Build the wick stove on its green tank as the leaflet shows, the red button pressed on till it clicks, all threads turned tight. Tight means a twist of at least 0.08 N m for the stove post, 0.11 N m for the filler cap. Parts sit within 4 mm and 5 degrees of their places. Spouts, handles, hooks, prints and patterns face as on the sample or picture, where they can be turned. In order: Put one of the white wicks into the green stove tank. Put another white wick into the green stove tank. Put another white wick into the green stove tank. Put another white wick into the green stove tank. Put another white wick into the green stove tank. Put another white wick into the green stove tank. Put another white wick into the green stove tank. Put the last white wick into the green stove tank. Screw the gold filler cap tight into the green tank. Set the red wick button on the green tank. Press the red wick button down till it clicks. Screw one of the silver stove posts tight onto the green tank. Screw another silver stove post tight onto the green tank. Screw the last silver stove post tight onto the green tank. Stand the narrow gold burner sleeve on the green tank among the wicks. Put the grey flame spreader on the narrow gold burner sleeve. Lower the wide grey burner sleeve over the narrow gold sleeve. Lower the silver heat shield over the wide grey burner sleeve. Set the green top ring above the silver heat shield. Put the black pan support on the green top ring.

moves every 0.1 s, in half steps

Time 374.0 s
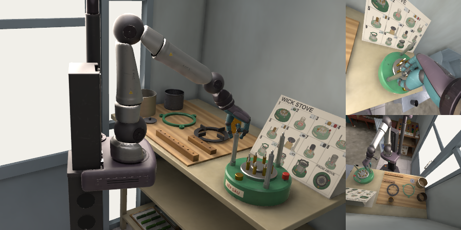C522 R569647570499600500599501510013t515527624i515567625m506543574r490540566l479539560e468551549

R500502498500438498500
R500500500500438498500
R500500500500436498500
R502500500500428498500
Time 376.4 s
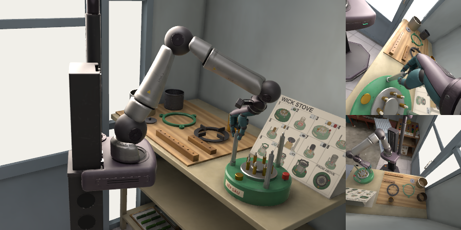C522 R569646571500600500450500587006t515531624i515560626m506543574r490540566l479539560e509561568

R498502498500564500500t501503499i501495498
R500502498500600500500t501512496i502488495m500500498r500500498l500501498
R500502498500628498500t503520493i503481492m500500497r500500497l501500497
R498500498500642498500t503521493i503480492
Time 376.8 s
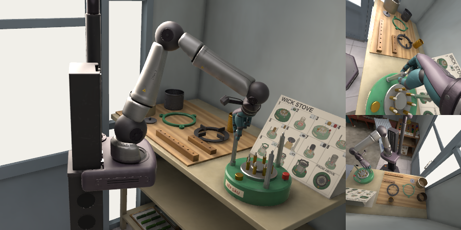C522 R570647571500600499500501600004t515533624i516559625m506544572r490540564l479539557e500557567

R499500496500646498500m500500497r500500497l501501497
R499500496502644500500m500500497r500500497l501500497
R499500496502626498500m500500497
R499500496502606498500m500500497r500500497l500500498
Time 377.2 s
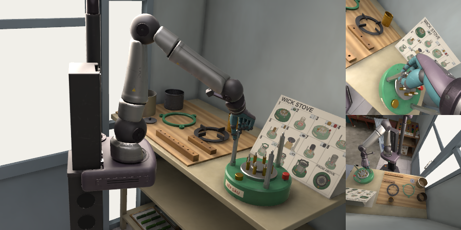C522 R570647571499600500563501578003t514533624i516559625m507544569r490540561l479539555e480552559

R498502498500588498500
R498502498500578498500m500500497r500501497l500500498
R498500498498570498500
R498500498498564498500t503518493m500500497l500501498
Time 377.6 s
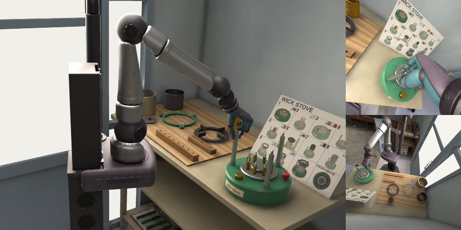C522 R569647570499600500591500541003t515534624i516559625m507544566r491540558l479539553e470551551

R498500498498560498500m500500497r499501498
R498500498500560500500
R498502498500560500500
R500502498498564500500m500501499r500502499l500501500
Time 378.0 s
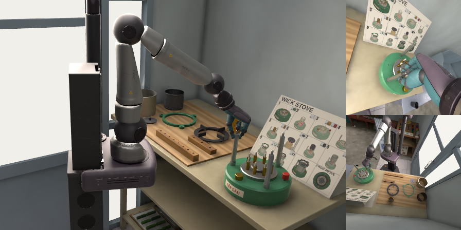C522 R569647570500600501600500505003t515534623i516559625m507544563r490541556l478541551e468551549

R498500498498570500500
R500500498496574499500
R501500496498582500500
R499500496498602500500
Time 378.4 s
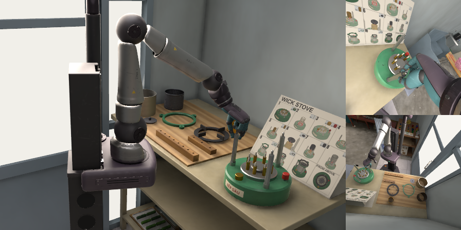C522 R569647570500600501596501470003t515534623i516559625m507545562r490543556l478542551e470551551

R499500496498624500500
R498500498496640499500
R498500498496646499500e590520600
R498500498498648500500
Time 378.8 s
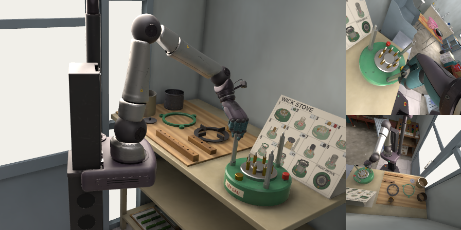C522 R569647570501600501545500411004t515533624i516559625m507545562r490543556l478542551e481552562

R496500499500648500500
R496500499500650502500
R498500500500636502500
R498500500500594502500
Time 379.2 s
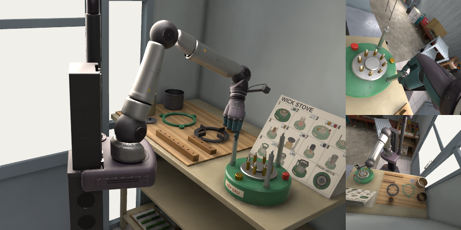C522 R569647570501600500469500405004t515533624i516559625m507545562r490543556l478542551e495558576

hold
R498500498
R498500498502506500500
hold
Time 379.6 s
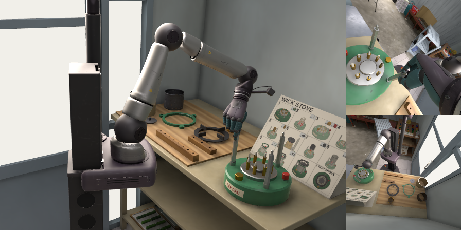C522 R569647570500600500456500410004t515533624i516559625m507545562r490543556l478542551e500560579

hold
R498500498500496500500t502517494i503482493
R498500498500490500500t501508498i501492497
R498500498500482500500t500499500i500501500
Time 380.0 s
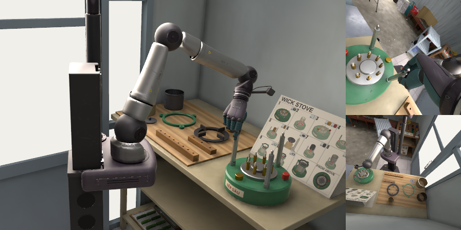C522 R569647570500600500457500410004t515533624i516559625m507545562r490543556l478542551e500560579

R498500498500468500500t500497500i500503500
R498500498500432500500t500496500i500504500
R499500496500398500500t500495500i500506500m500500502r500499502l500499502
R499500496500370500500i499505500m500499507r500498506l500499503
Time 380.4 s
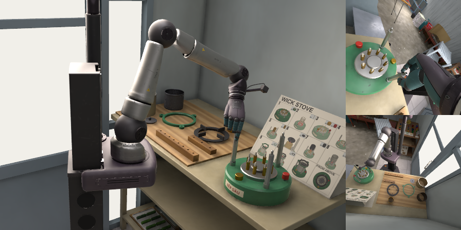C522 R569647570500600500494500400012t515528624i516565625m507545563r490542557l478541552e494557575

R498500498500358498500t500498500m500499505r500499505l501497504
R500502500500352498500m500497505r500499503l501499505
R498502500500352498500m499500505r500500502l500500503
R498502500498358498500m499500505r500500502l500500503
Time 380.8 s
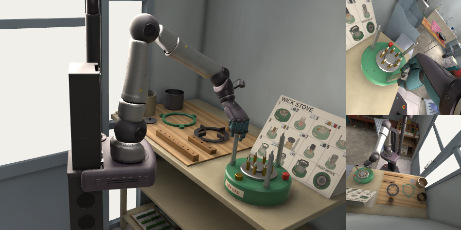C522 R570647570500600501567501426013t515526624i515567625m506543571r490541562l478540557e480552561

R498502500498364498500r500500502
R498502500498382498500m500500502r500500502
R498500498500404498500m500501502r500500502l501500502
R500500498500422498500r500500502
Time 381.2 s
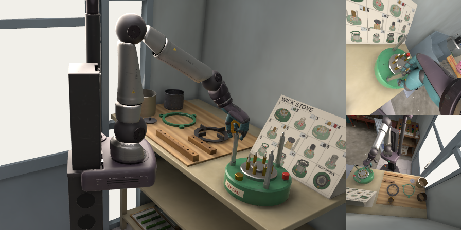C522 R569647570499600500598501480014t515526624i515567625m506543574r490541564l479539559e470551551

R500500498500430498500
R500500498500434498500r500499501
R501500496500436498500r500499501
R501500496500438498500
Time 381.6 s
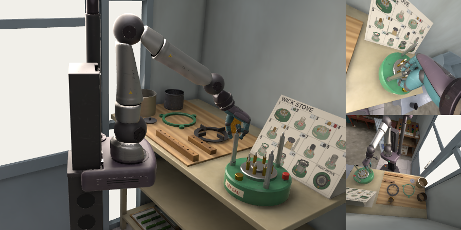C522 R569647570499600500599501512014t515526624i515567625m506544574r490540566l479539560e468551549

R500500498500440498500
R500500500500440498500
R500500500500438498500
R502500500500426498500
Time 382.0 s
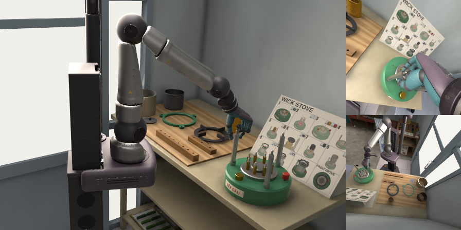C522 R569647570500600500588501547014t515526624i515567625m506544574r490540566l479539560e470551551

R502500500500414498500e560504555
R502500500500402498500
R502498502502386498500
R502500502502370498500
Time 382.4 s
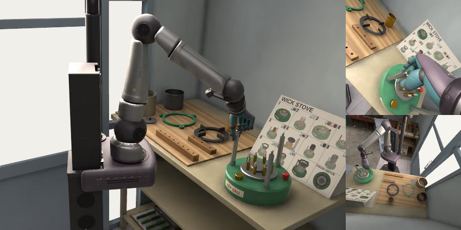C522 R569647571500600499552501586014t515526624i515567625m506544574r490540566l479539560e481552560

R500500500502358500500
R498502500502352500500e632544543
R496502497502352502500
R495504497502362502500
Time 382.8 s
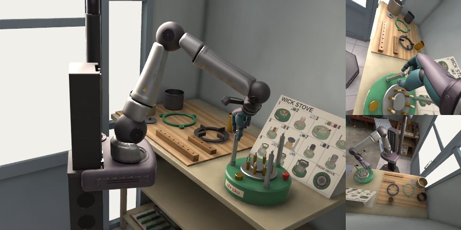C522 R570647571501600499485501599014t515526624i515567625m506544574r490540566l479539560e501558568

R497504495502400502500
R496502497
hold
hold
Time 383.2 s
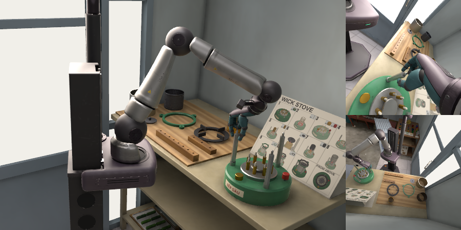C522 R569647571500600500445500583014t515526624i515567625m506544574r490540566l479539560e509562569

hold
Ri500498500
R498502498500502500500t500503501i501495500
R498502498500504500500
R498502498500508500500t500504500i500495500
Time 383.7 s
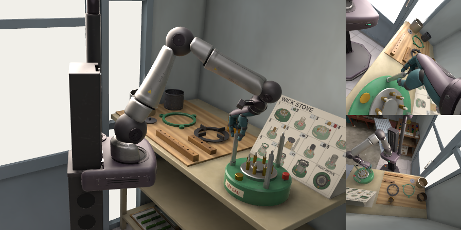C522 R569647571500600500445500584011t515528625i516563626m506544574r490540566l479539560e510562569

R498502498500510500500t500505500i500495500
R498500498500518500500t500505500i500495500
R498500498500530500500t500505500e483494503
R498500498500564500500t500504498i501494498l500500499
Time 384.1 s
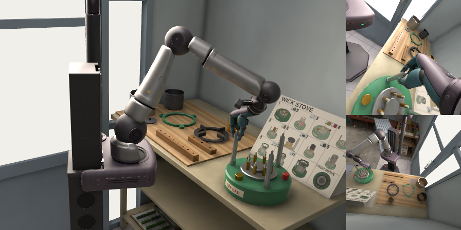C522 R569647571500600500453500588006t515531625i515560626m506544574r490540566l479539560e508561569

R500502498500600500500t501512496i502486495m500500497r500500497l500500498
R500502498500628498500t503519492i504479491l500500497
R501500496500642498500t503521492i504479491m500500497r500500497
R499500496500646498500i504479491m500500497r500500497l501500497
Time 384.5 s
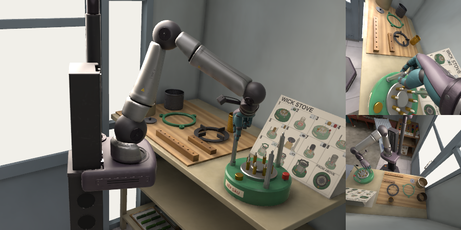C522 R570647571500600499511501599004t515533624i518559625m506544572r490540563l479539557e496556566

R499500496502644500500i502479491m500500497r500500497
R496500497502626498500t504520493m500500497r500500497l501501498
R496500497502604498500t507520493i497479490m500500497r500500497l500500498
R499500496500586498500
